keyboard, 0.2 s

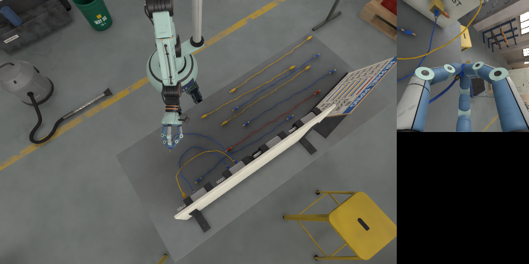R -211 1009 337, -6 40 -91, -87 -46 -14, 9, tips 0 -12 145, 9 4 144, -11 11 146. Base. Camera 2083, -8 93 36, 100 8 0

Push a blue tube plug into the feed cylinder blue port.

> d14 r12 s11 q7 x9 thumb 0 1 -1 index -1 -1 -1 middle 2 -1 -2
